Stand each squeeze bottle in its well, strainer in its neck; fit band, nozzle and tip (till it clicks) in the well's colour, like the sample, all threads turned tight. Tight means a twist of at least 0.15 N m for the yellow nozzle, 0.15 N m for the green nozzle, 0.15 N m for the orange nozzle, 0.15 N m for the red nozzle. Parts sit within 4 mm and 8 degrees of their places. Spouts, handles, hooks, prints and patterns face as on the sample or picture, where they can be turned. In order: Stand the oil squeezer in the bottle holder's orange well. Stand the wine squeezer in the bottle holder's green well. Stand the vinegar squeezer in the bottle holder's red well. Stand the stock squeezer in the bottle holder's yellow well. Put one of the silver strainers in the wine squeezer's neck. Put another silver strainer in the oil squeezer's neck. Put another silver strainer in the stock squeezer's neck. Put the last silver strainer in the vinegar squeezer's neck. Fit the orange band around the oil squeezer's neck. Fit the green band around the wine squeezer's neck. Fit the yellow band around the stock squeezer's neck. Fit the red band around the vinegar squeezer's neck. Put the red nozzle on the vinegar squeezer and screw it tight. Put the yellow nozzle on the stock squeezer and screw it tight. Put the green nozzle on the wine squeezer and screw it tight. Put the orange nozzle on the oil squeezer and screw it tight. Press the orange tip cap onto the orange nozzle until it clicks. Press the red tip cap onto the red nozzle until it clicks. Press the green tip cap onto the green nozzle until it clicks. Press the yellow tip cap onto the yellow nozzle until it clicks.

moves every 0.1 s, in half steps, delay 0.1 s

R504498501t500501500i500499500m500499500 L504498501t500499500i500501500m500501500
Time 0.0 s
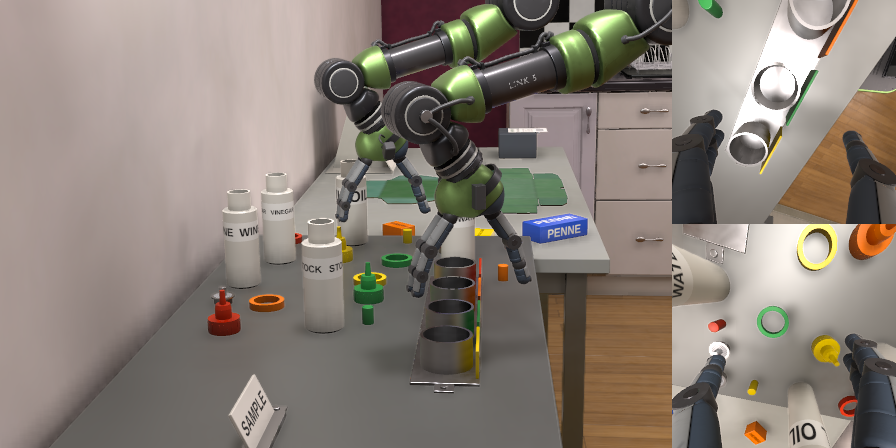C513 R516594676500600500402500479126t500425646i512574647m488574647e578508690 L540594568500600500598500521126t500575645i512426647m488426647e602508582

R494494509495492505500t500509500i500491500m500491500 L500496494499506506500t500491500i500509500m500509500
R478488521487478511500t500512500i500488500m500488500 L496496483494514517500t500488500i500512500m500512500
R463482540481460518500t500511500i500489500m500489500 L495494472490526524500t500489500i500511500m500511500
R455478555476448521500t500510499i500490499m500490499 L497492470486538530500t500489500i500511500m500511500
R456474569476440521500t500511500i500489500m500489500 L498486475487548528500t500489500i500511500m500511500
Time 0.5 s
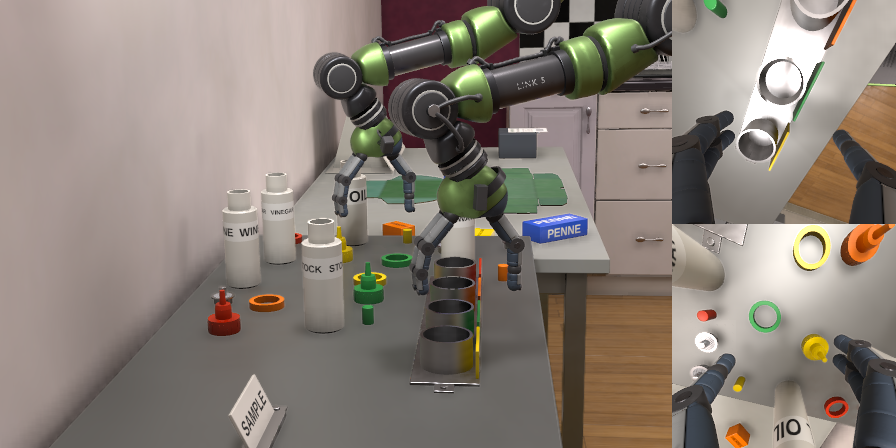C513 R511593680494599491407491463103t500439646i512559647m488559647e580511693 L538594565490599497599510510104t500561646i512440647m488440647e609514583

R461466579477436519500t500511500i500489500m500489500 L503482482485554525500t500489500i500511500m500511500
R471460588480436515500t500512500i500488500m500488500 L509476490484558521500t500489500i500511500m500511500
R482452595481436512500t500511500i500489500m500489500 L515472498486560515500t500489500i500511500m500511500
R493444599483440508500t500511500i500489500m500489500 L520468503485562511500t500489500i500511500m500511500
R505438602484444504500t500511500i500488500m500488500 L525466506484562504500t500489500i500511500m500511500
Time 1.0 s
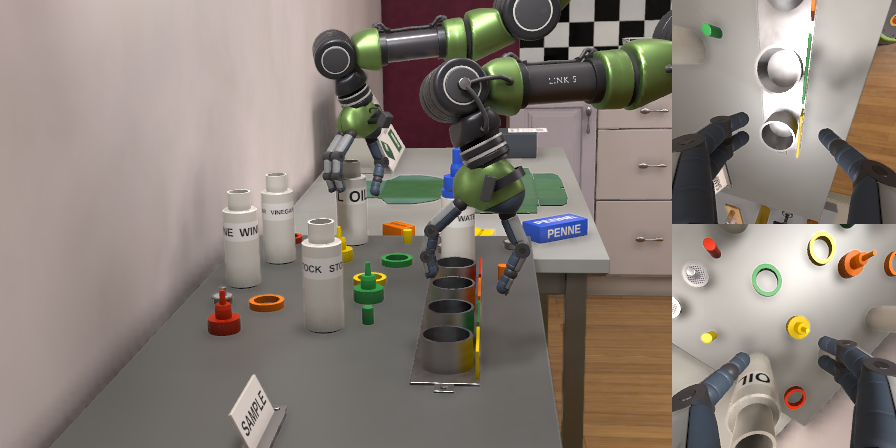C513 R504585696492596472432475431069t500456646i512542647m488542647e583513702 L539590562475597495593523471070t500544646i512457647m488457647e622523587

R514432600485450502500t500501500i500499500m500499500 L531466510483562502500t500497500i500501500m500501500
R520426598487454501500t500506499i500495499m500495499 L535464509484562498500t500496499i500504499m500504499
R521422596490458499500t500512498i500491499m500491499 L539462510483562496500t500496500i500504500m500504500
R522420592492462498500t500504500i500496500m500496500 L543460509483562494500t500495500i500505500m500505500
R520418590496464501500t500503500i500497500m500497500 L547458510482560491500t500499500i500501500m500501500
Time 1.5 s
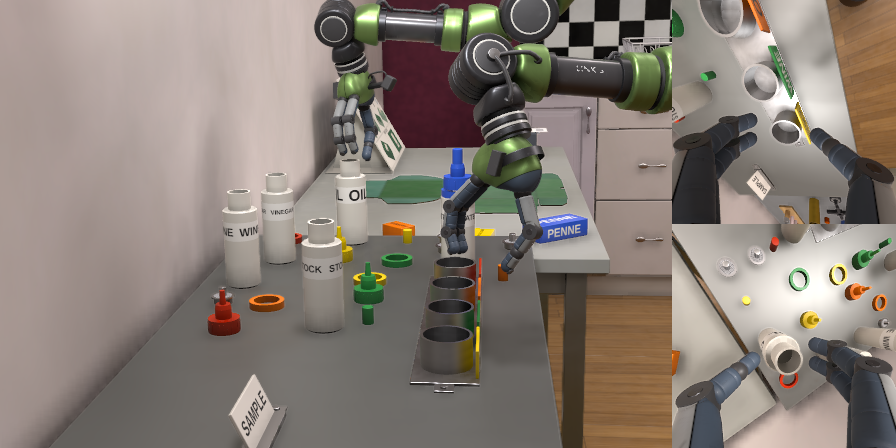C513 R507571716501593463456468416046t500468645i512532646m488532646e585515711 L545583564473596495573517433054t500536646i512465647m488465647e633529591

R515416586501464504500t500498501i500501501m500501501 L551456509482560491500t500494499i500505500m500505500
R509412587511464507500 L554454508482560491500t500499500i500501500m500501500
R499410586520464509500 L558452509480560491500t500494499i500504499m500504499
R487418590528464511500 L558450507479560493500t500501500i500501500m500501500
R475432589536462513500 L560446507479560495500
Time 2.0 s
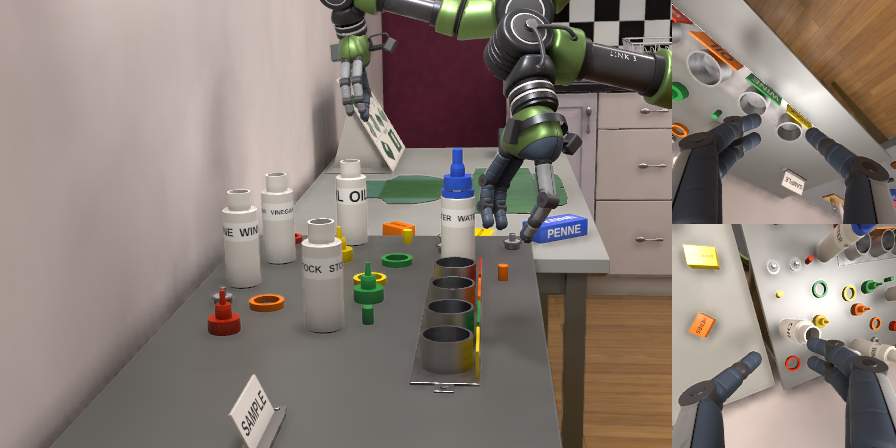C513 R508556731506595469476471407049t500466646i512533647m488533647e585514715 L554575566477597494544505410047t500531645i512468646m488468646e643532594

R469468583538466514500 L560442507480560497500i500499500m500499500
R463512573536472511500 L560438509481560501500
R465554557531480510500 L555438510482556506500
R467586541525486508500 L549440510483550508500
R478590523517490506500 L539450510487542509500
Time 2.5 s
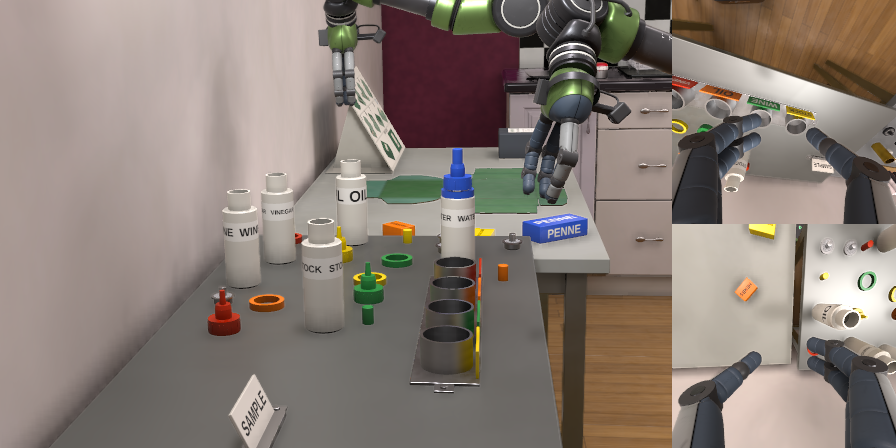C513 R501555747502600491497491400049t500466646i512533647m488533647e583513717 L565563568474596491506492401049t500533645i512467646m488467646e660535596

R489576510511494505500 L529462509489536510500
R500550500 L519476507494526509500
L511486505497516505500
L506494501
hold
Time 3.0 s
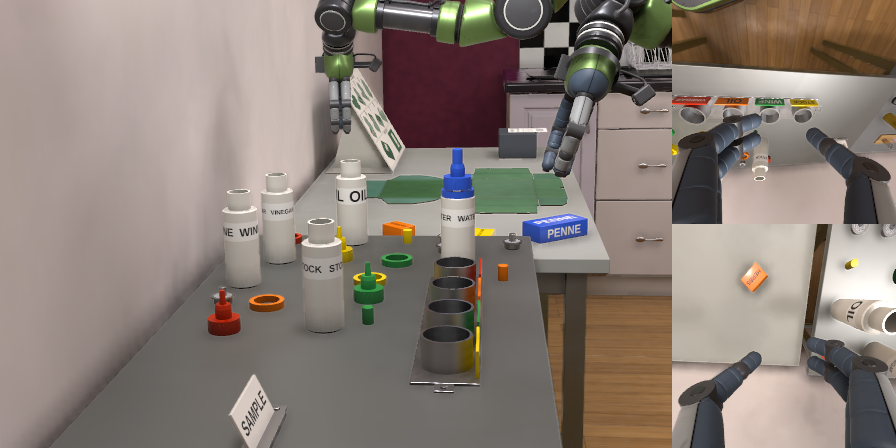C513 R499567749500600498501498400049t500466646i512533647m488533647e584513716 L569557570467594491486486402049t500533645i512467646m488467646e672535596

hold
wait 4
R504496499 L505498497
hold
R504496499
hold
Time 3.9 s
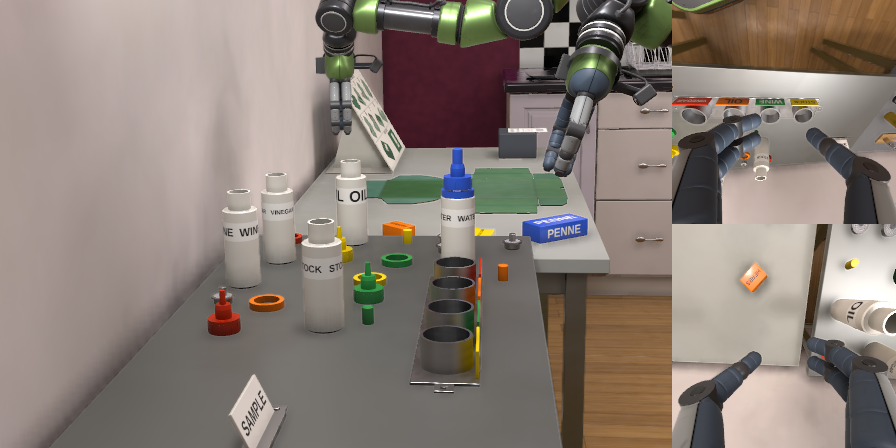C513 R499567749500600498501498400049t500466646i512533647m488533647e584514716 L569557570467594491486486402049t500533645i512467646m488467646e672535596

hold
B500501500
B502505497
B506512493
B511521489
B515530485
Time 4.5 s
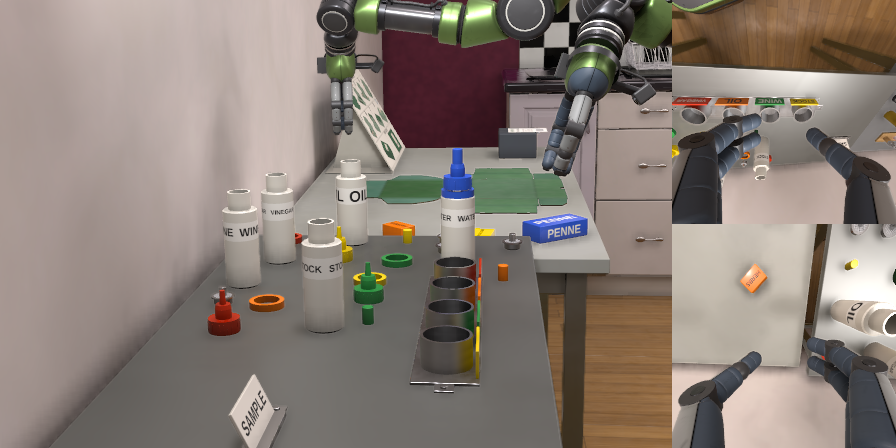C513 R500567749500600497500497400049t500466646i512533647m488533647e584514712 L568557569467594491484485402049t500533645i512467646m488467646e670535592

L501504490 B520538480
B523545476
B526551473
B529555471
B531559469
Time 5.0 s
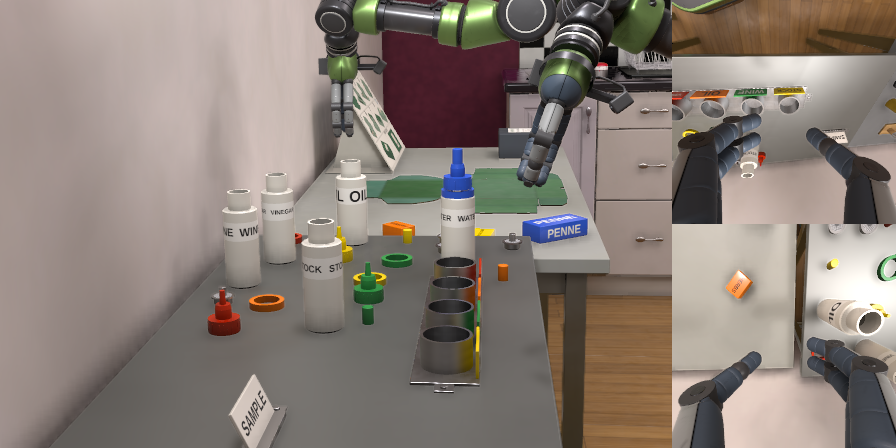C513 R501567737500600498492498400049t500466646i512533647m488533647e582514694 L554557552466594494477486404049t500533645i512467646m488467646e657535567

B533562467
R500498498 B533564466
B534564465
B533563466
B533561467
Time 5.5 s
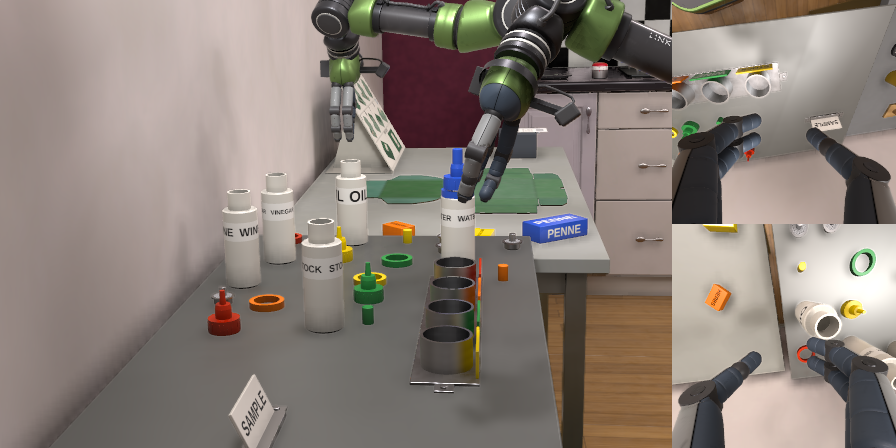C513 R501567723500600498480498402049t500466646i512533647m488533647e577514670 L532557533466594498465486407049t500533645i512467646m488467646e636535534

B531558469
B528554471
B525549474
B522543477
B518536481
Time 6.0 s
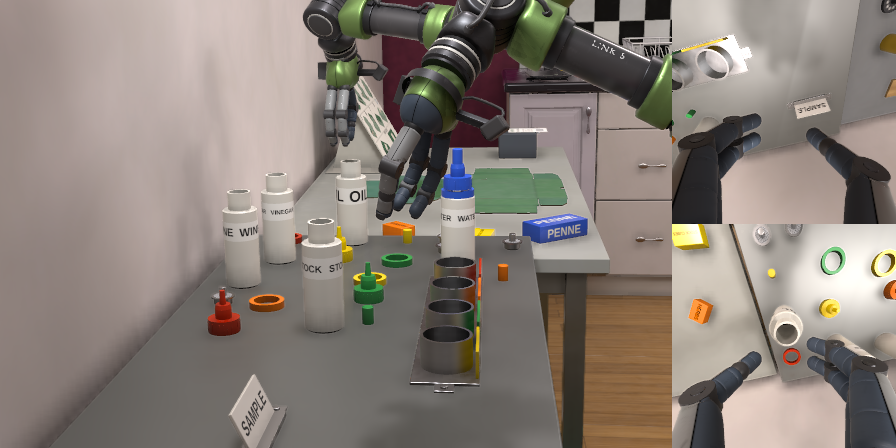C513 R500567710499600498470498405049t500466646i512533647m488533647e570514650 L510558517466594502455486412049t500533645i512467646m488467646e615535509

B514528485
B510520489
B506511494
hold
hold
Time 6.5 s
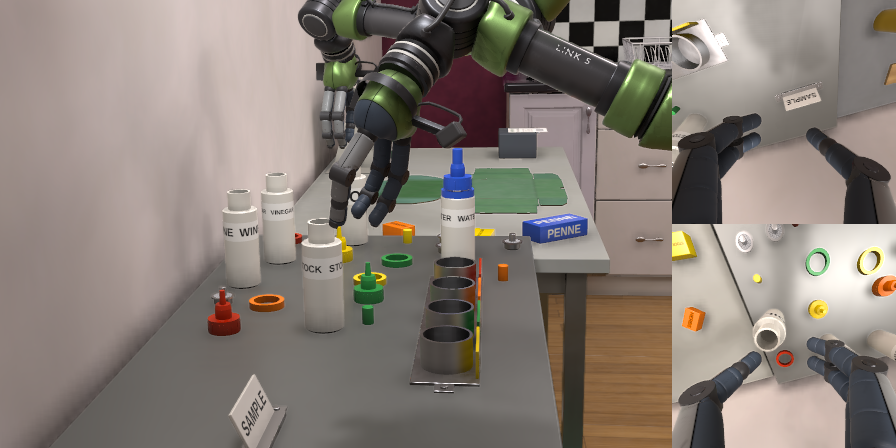C513 R499567704499600498466498406049t500466646i512533647m488533647e568514644 L502558512466594504452486414049t500533645i512467646m488467646e608535501

hold
hold
hold
hold
hold
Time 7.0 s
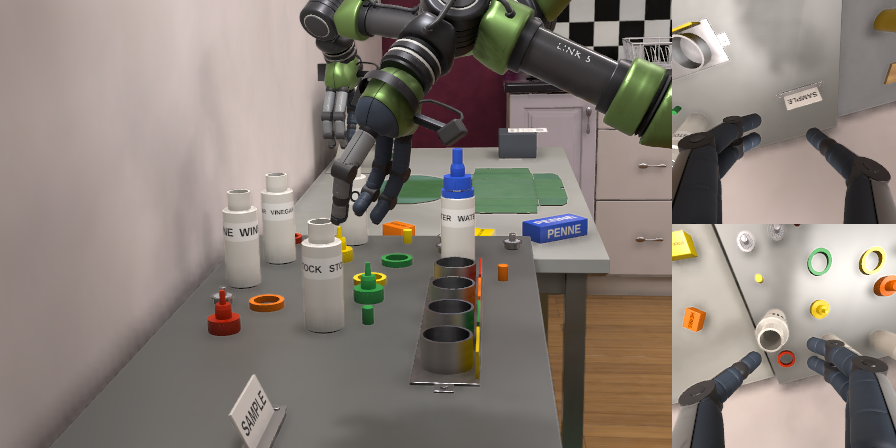C513 R500567706499600498466497406049t500466646i512533647m488533647e567514644 L502557513466594503452486414049t500533645i512467646m488467646e608535501

hold
hold
hold
R507494504
R510492511
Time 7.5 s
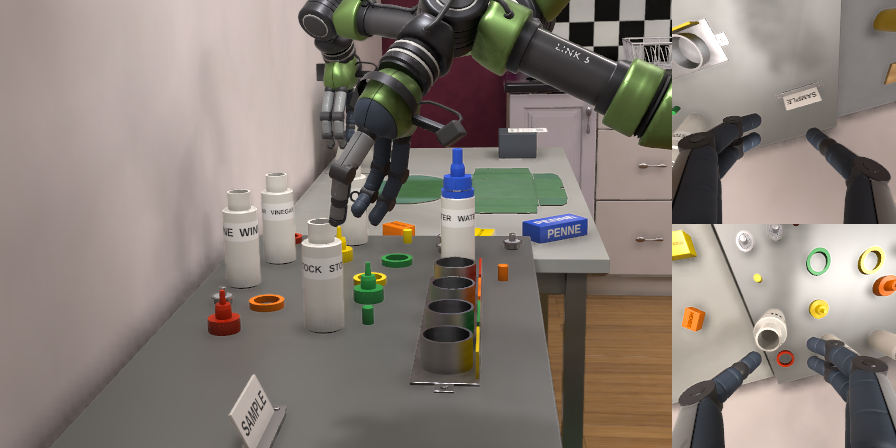C513 R500567705499600498466497406049t500466646i512533647m488533647e568514644 L502557513466594503452486414049t500533645i512467646m488467646e608535501

R516506519500496500500
R521522524500492500500
R521536522
R516538517500494500500
R510528509
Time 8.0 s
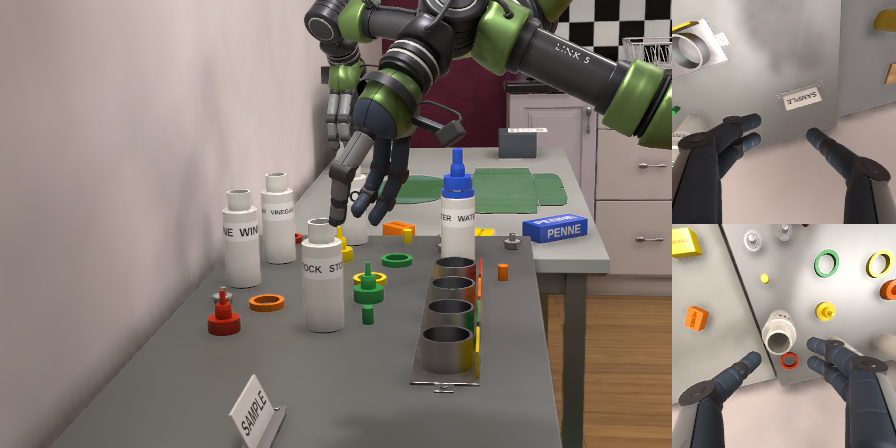C513 R502570709499600497469497405049t500466646i512533647m488533647e569514646 L502557513466594503452486414049t500533645i512467646m488467646e608535501

R505514503502498500500
hold
hold
hold
hold
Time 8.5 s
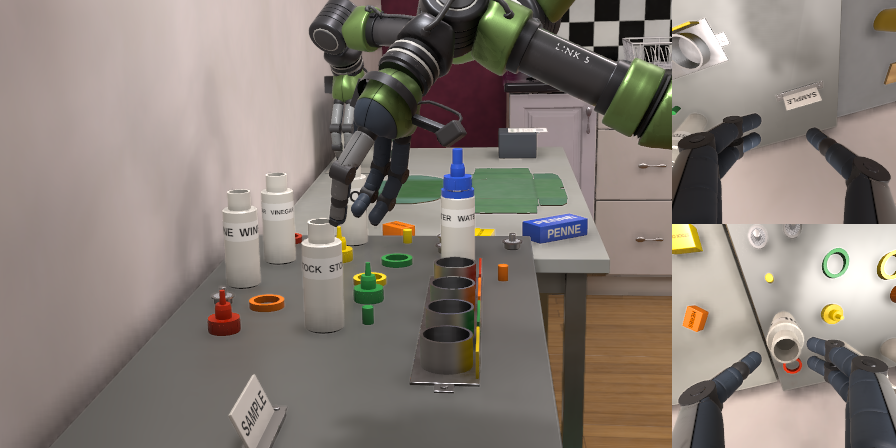C513 R503573710499600498470498405049t500466646i512533647m488533647e570515646 L502557513466594503452486414049t500533645i512467646m488467646e608535501

hold
R501518496
R499534496t500504500i500495500m500495500
R499544496t500504499i500497499m500497499
R501540496t500503500i500496500m500496500
R501528496t500505500i500494500m500494500
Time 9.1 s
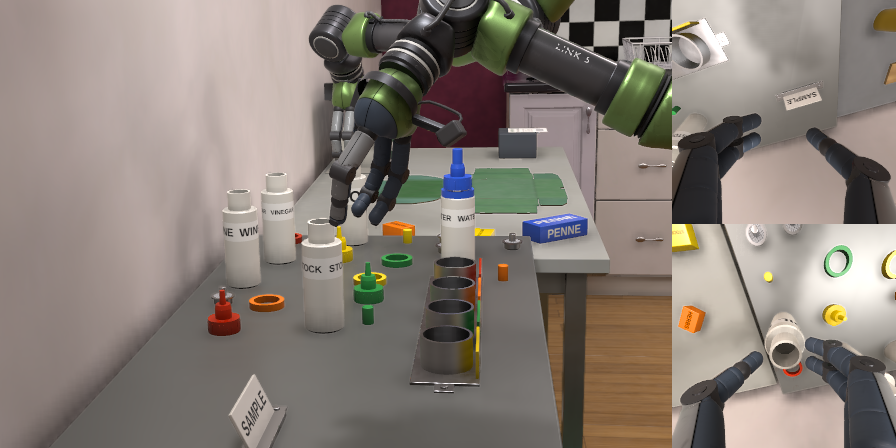C513 R503578710500600498470498405043t500470645i512530647m488530647e569514646 L502557513466594503452486414049t500533645i512467646m488467646e608535501

R503516497i500495500m500495500
Rt500505500i500494500m500494500
Rt500505500i500494500m500494500
R502500499t500505500i500494500m500494500
R500496498t500501499i500499499m500499499
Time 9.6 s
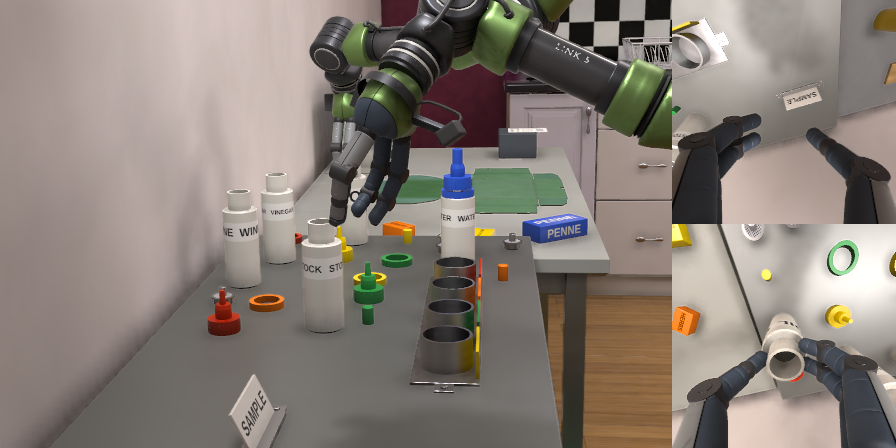C513 R503581710499600498470498405031t500475646i512523647m488523647e569514646 L502557513466594503452486414049t500533645i512467646m488467646e608535501

R503476495t500506498i500496498m500496498
R505452487500498500500t500511496i500492497m500492497
R514428462500494500500t500514496i500490497m500490497
R524418430500490500500m500490497
R536430392498484500500t500512496i500490497
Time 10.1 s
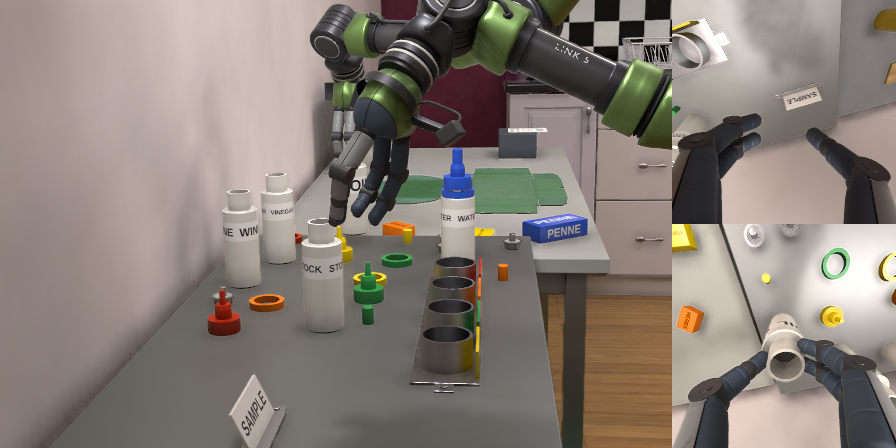C513 R504573706499600498472498404028t500477645i512523646m488523646e572518642 L502557513466594503452486414049t500533645i512467646m488467646e608535501

R546446361498480500500
R553468342498474500500
R557482333498470500500
R558490329498466500500
R558494327498462500500
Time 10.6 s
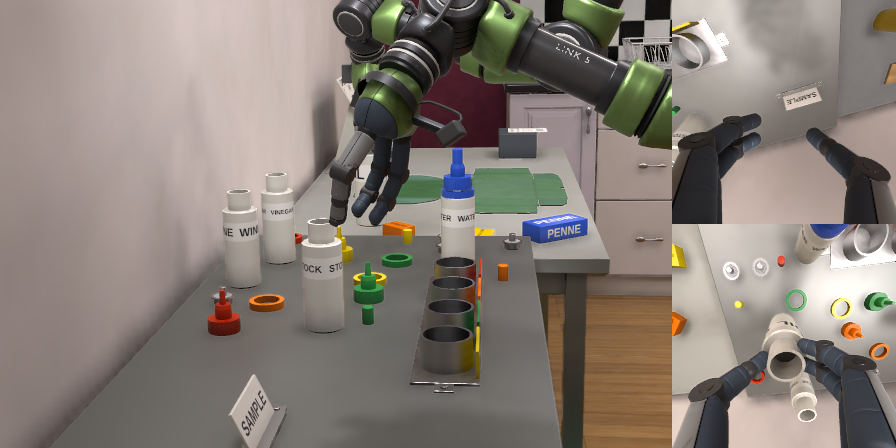C513 R513566677499600498488498401028t500477645i512523646m488523646e588529626 L502557513466594503452486414049t500533645i512467646m488467646e608535501

R558496327498458500500
R558498327498456500500
R558498327498454500500
R558498327498450500500
R558498327498446500500
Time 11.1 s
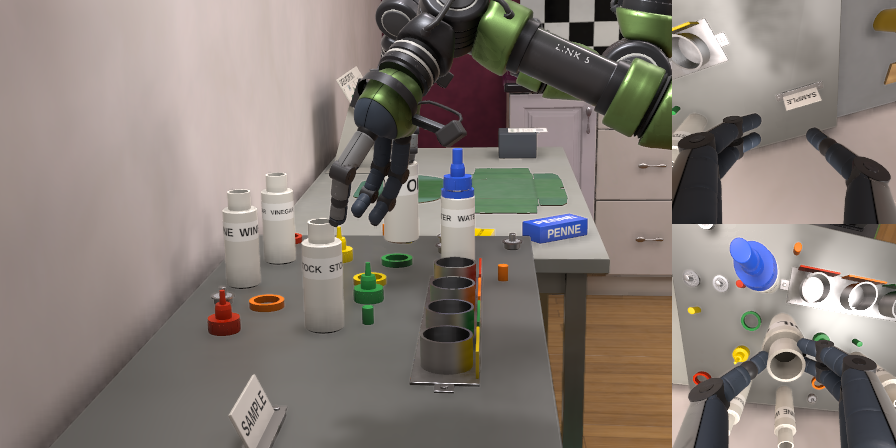C513 R525565644500600498518498402028t500477645i512523646m488523646e609535614 L502557513466594503452486414049t500533645i512467646m488467646e607535501

R556498329498444500500
R556502330498442500500
R554506338498442500500
R546512367498450500500
R535518402496462499500
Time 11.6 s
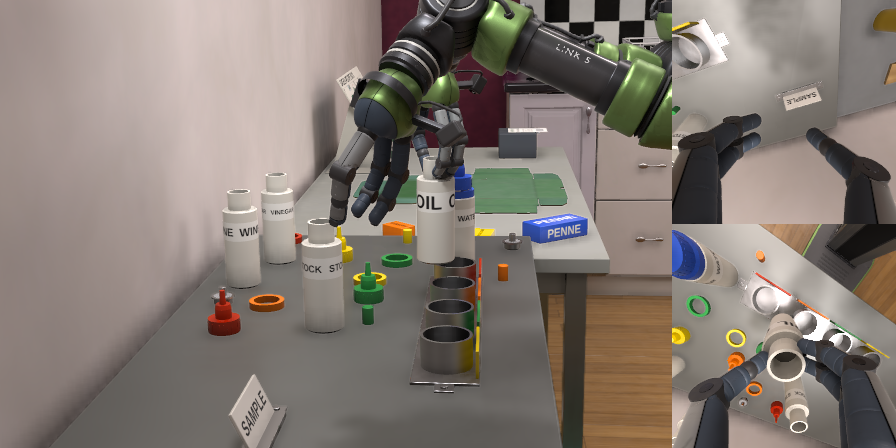C513 R535565612501600498552498415028t500477645i512523646m488523646e625535613 L502557513466594503452486414049t500533645i512467646m488467646e607535501

R521516441
R510512469498488500500
hold
hold
R502500499498500500500
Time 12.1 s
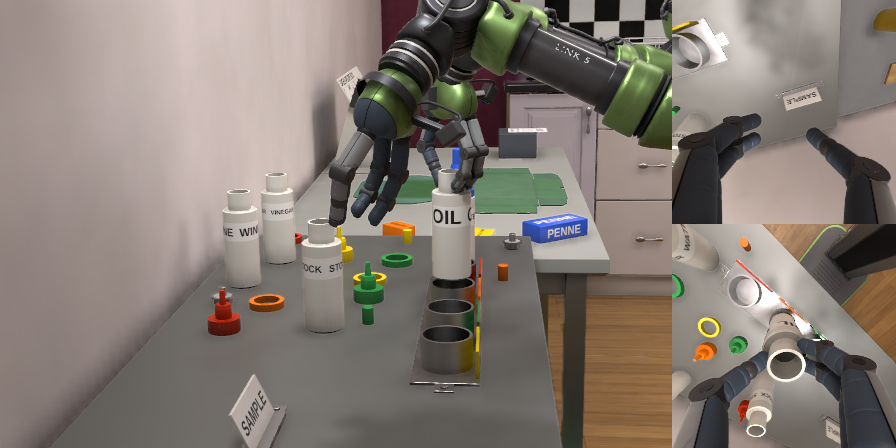C513 R537568605502600497561497421028t500477645i512523646m488523646e627535615 L502557513466594503452486414049t500533645i512467646m488467646e607535501

R504498499
hold
R502498500500500500500
hold
hold
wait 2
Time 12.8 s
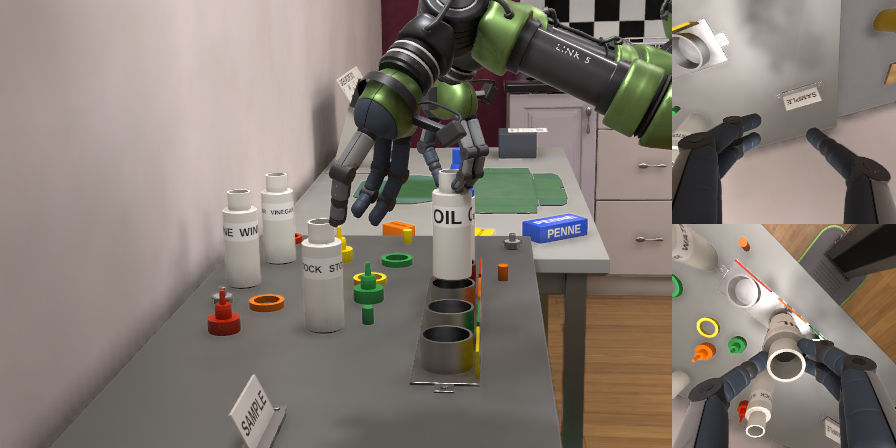C513 R538568605502600497561496421028t500477645i512523646m488523646e627535615 L502557513466594503452486414049t500533645i512467646m488467646e607535501

R502500500
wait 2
R502506500
R504512501
R504516501
R504518501
R502520500
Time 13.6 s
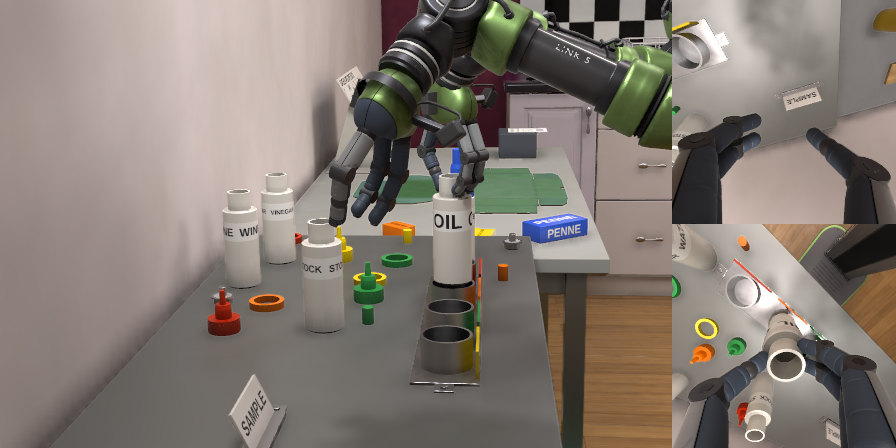C513 R538570605502600497561496421028t500477645i512523646m488523646e628535615 L502557513466594503452486414049t500533645i512467646m488467646e607535501

R502522499
R502518499
hold
hold
hold
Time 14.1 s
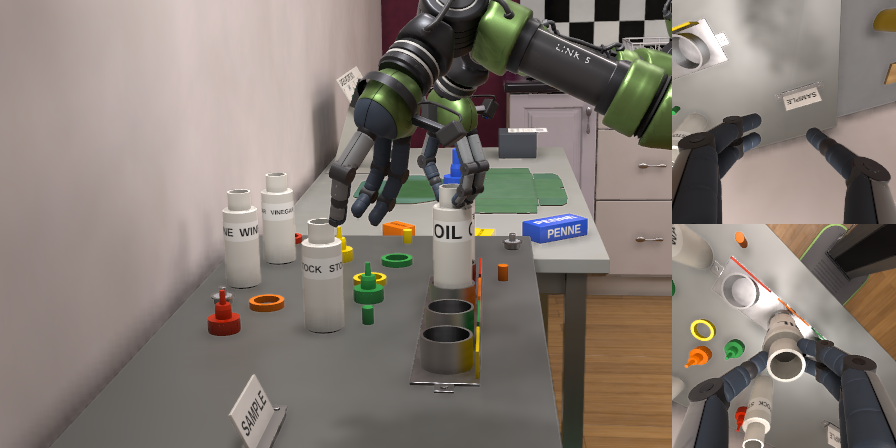C513 R538573605502600497561496421028t500477645i512523646m488523646e629535615 L502557513466594503452486414049t500533645i512467646m488467646e607535501

hold
R502514500
R502528500
R502540500
R502540500t500508498i500492498m500492498
R502530500t500503499i500497499m500497499
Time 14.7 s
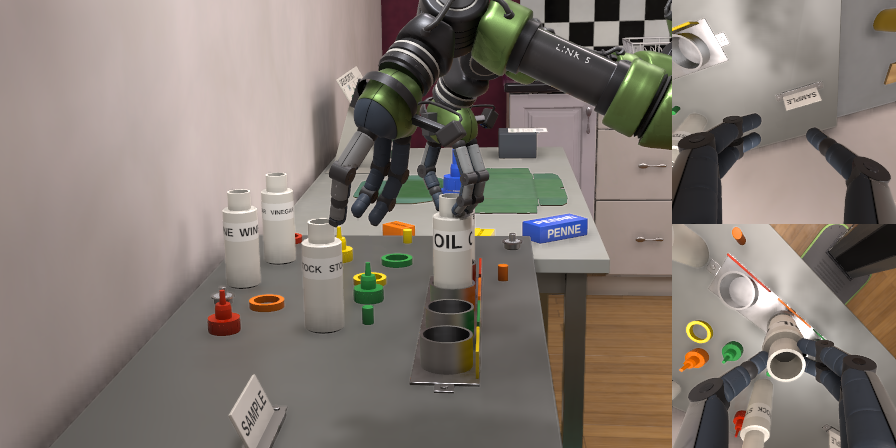C513 R538578605502600497561496421028t500477645i512523646m488523646e630535615 L502557513466594503452486414049t500533645i512467646m488467646e607535501

R502518500t500499500i500501500m500501500
Rt500498500i500502500m500502500
Rt500497500i500503500m500503500
Rt500496500i500504500m500504500
R502494500t500493500i500508500m500508500
R500474500
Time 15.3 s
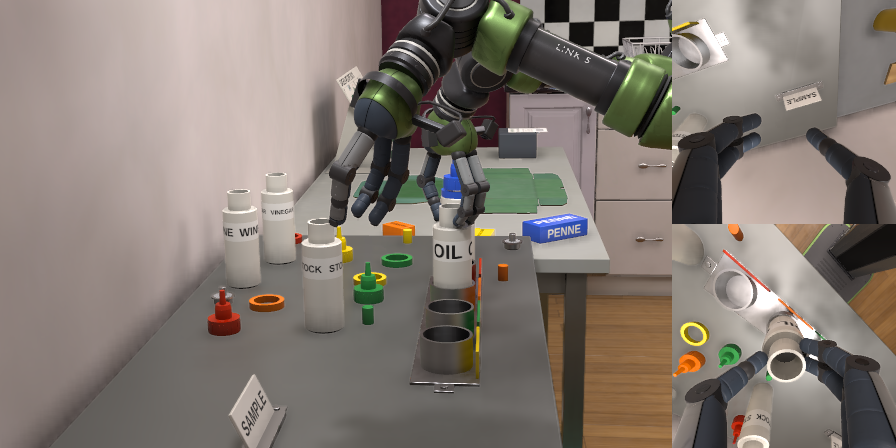C513 R538581605502600497561496421037t500472645i512527647m488527647e630534615 L502557513466594503452486414049t500533645i512467646m488467646e607535501

R493454504500502500500t500496500
R471434515500506500500
R445426531500510500500t500499501
R411436550500514500500
R385454564502516500500t500499500
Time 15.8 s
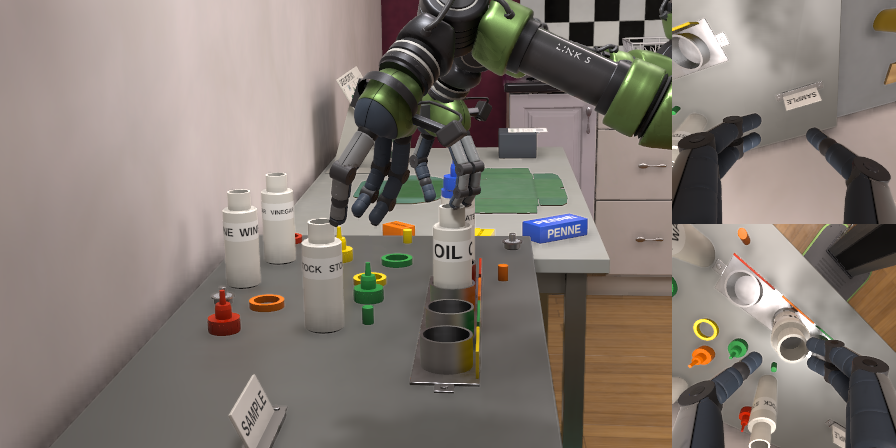C513 R533571608502600497558496419049t500467645i512533647m488533647e621535613 L502557513466594503452486414049t500533645i512467646m488467646e607535501

R365476575502516500500
R356492581502514500500
R353500584502510500500
R353504584501508502500
R353506584501506502500
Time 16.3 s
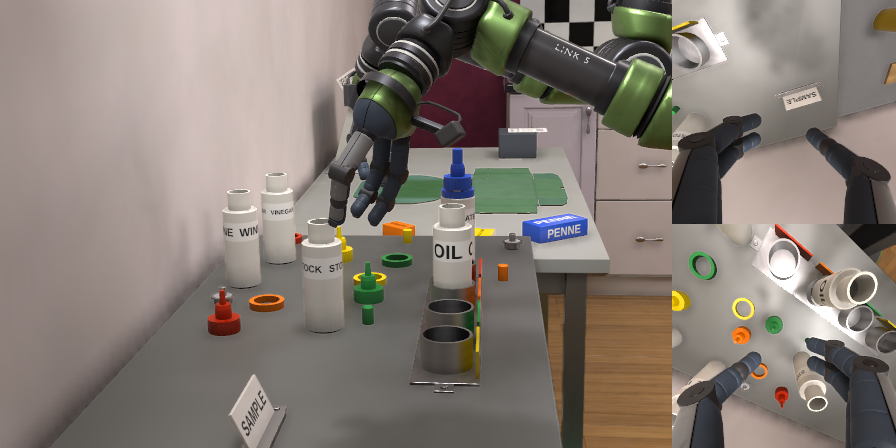C513 R506568622502600497550496414049t500466645i512533647m488533647e594532612 L502557513466594503452486414049t500533645i512467646m488467646e607535501

R353506584501506502500
R351508584
R351508584501504502500
R353510582
R363514577
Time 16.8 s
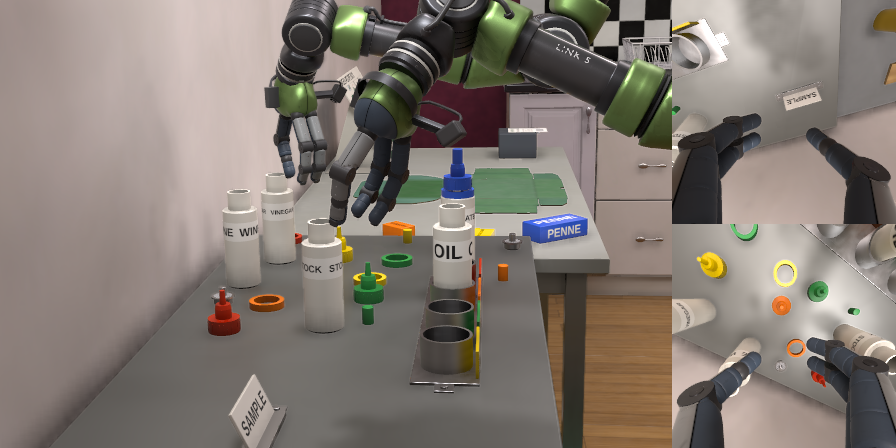C513 R476569638502600497547496412049t500466645i512533647m488533647e566519617 L502557513466594503452486414049t500533645i512467646m488467646e608535501

R389518563501502502500
R420522546
R457516524
R481510510
hold
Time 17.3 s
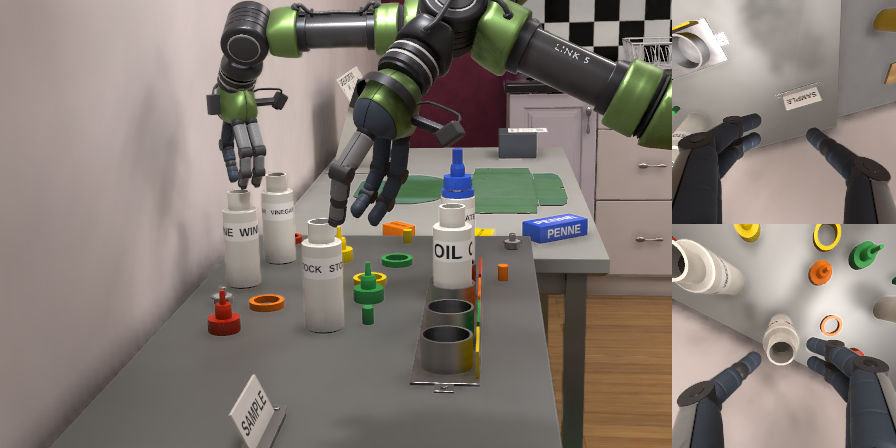C513 R457573648502600497546497411049t500466645i512533647m488533647e549505622 L502557513466594503452486414049t500533645i512467646m488467646e608535501

hold
hold
hold
hold
R502516499
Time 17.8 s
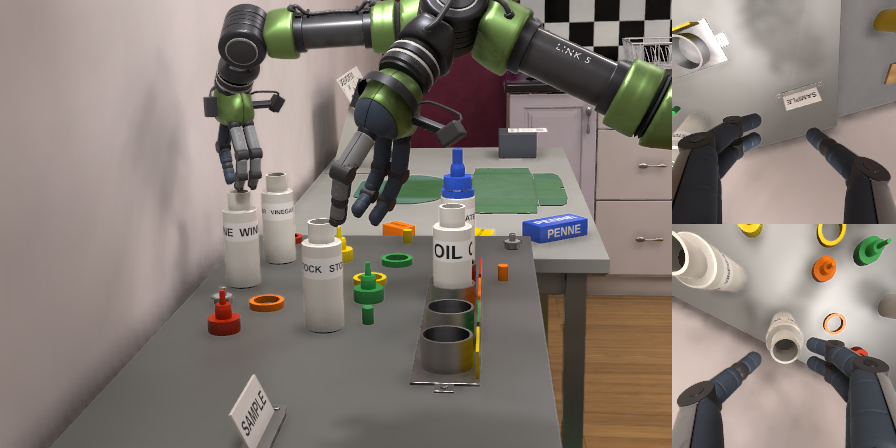C513 R457573648501600498546497411049t500466645i512533647m488533647e549504622 L502557513466594503452486414049t500533645i512467646m488467646e608535501

R502534499t500504500i500496500m500496500
R502544499t500502500i500498500m500498500
R502540499t500506499i500495499m500495499
R502528499t500505500i500495500m500495500
R502516499501500502500
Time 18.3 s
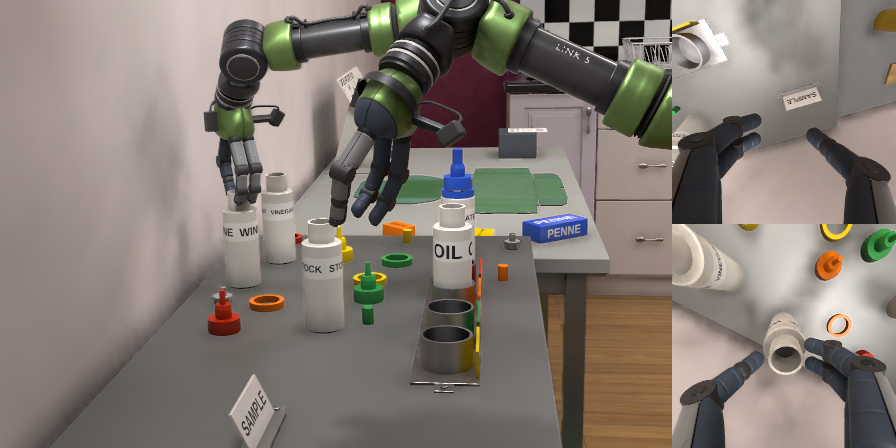C513 R456580648502600498546497411040t500471645i512528646m488528646e547502622 L502557513466594503452486414049t500533645i512467646m488467646e608535501

R502506499t500504501i500496501m500496501
Rt500504500i500495500m500495500
Rt500505500i500495500m500495500
R505496497t500501500i500499500m500494500
R516486487i500499500m500499500
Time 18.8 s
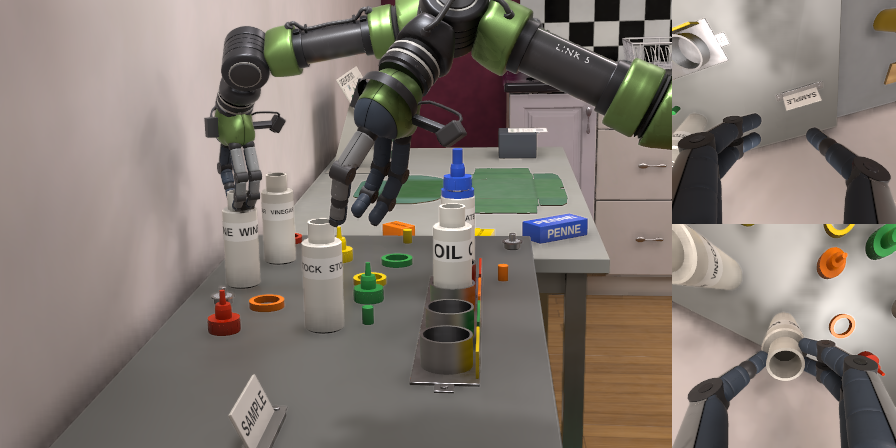C513 R456581648500600498546498411031t500475646i512524647m488523647e547502622 L502557513466594503452486414049t500533645i512467646m488467646e608535501

R532474473500496500500t500506498i500495498m500496498
R559462447500490500500t500511496i500491497m500493497
R586454423500484500500
R608452402499480498500t500511497m500493498
R621452390499476498500t500511497i500490498m500491498
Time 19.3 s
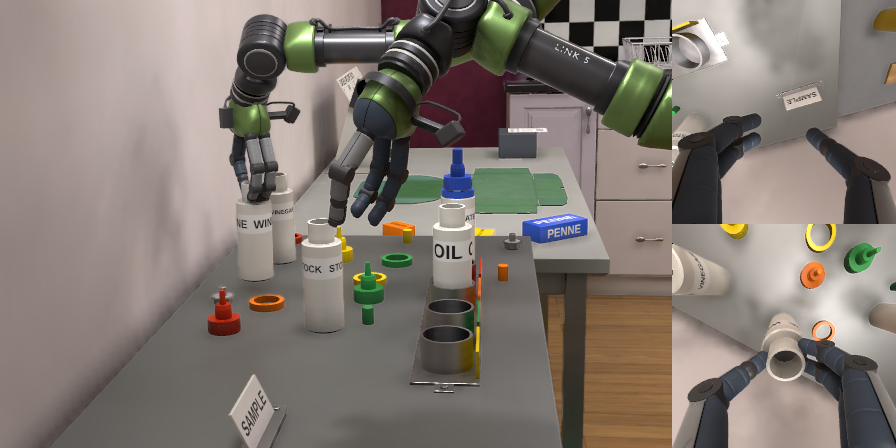C513 R467575638500600499552499414029t500477645i512523646m488522646e563517617 L502557513466594503452486414049t500533645i512467646m488467646e608535501

R624454385499472498500t500512496i500490497
R627458384499470498500
R627458384499468498500m500491497
R627458384499466498500
R627458384499462498500
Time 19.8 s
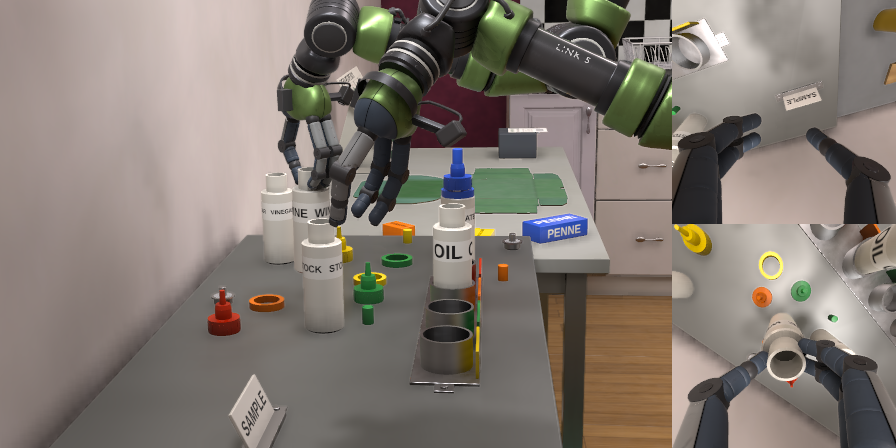C513 R491567616501600498568498426028t500477644i512523646m488522646e587530610 L502557513466594503452486414049t500533645i512467646m488467646e608535501

R627458384499460498500
R627458382499458498500
R627460382499456498500
R627468382499454498500
R624478385499454498500
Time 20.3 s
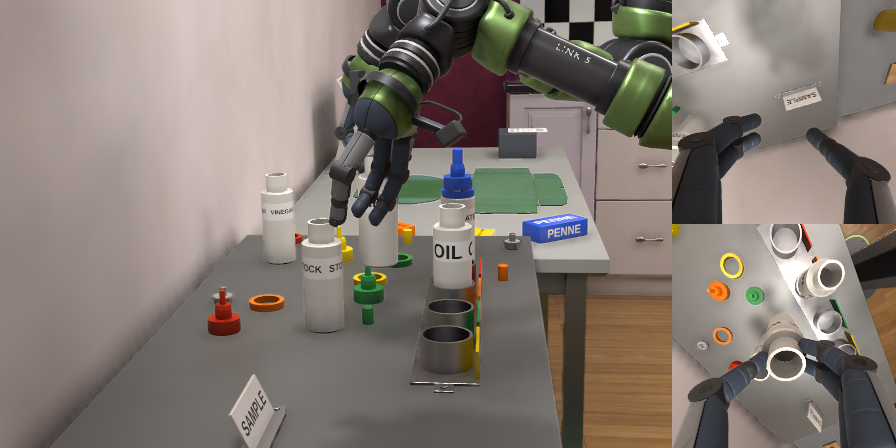C513 R516559594502600499585497448028t500477644i512523646m488522646e606534609 L502557512466594503452486414049t500533645i512467646m488467646e607535501

R613504399499458498500
R594532415499464498500
R565554440498474500500
R540562465498484500500
R519548484
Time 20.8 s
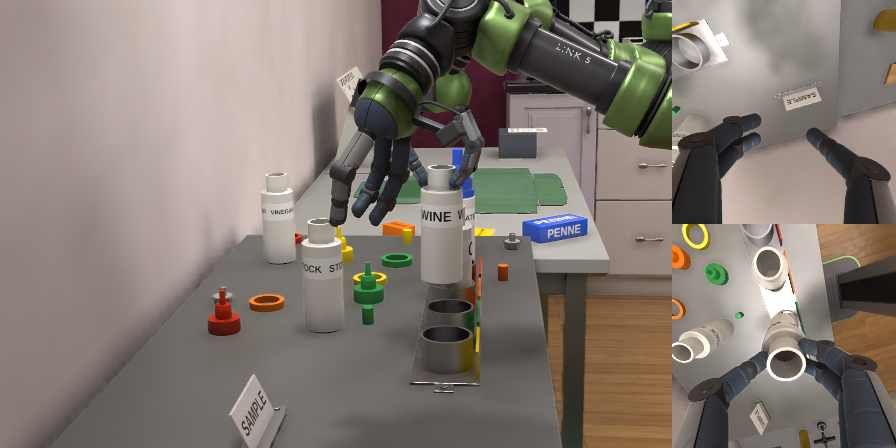C513 R533564578503600499595497468028t500477644i512523646m488522646e619535613 L502557512466594503452486414049t500533645i512467646m488467646e607535501

hold
hold
hold
R504500499
hold
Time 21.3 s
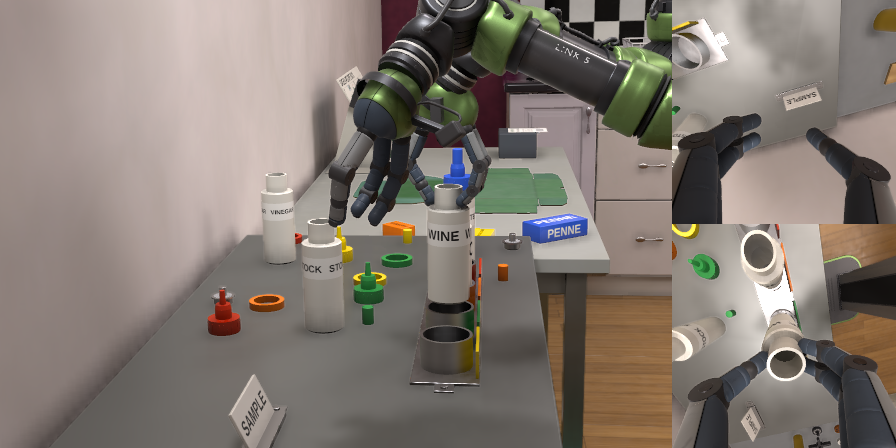C513 R533568578503600499595496469028t500477644i512523646m488522646e621535614 L502557513466594503452486414049t500533645i512467646m488467646e607535501

hold
hold
R502506500
R504512499
R504518499
R504518499
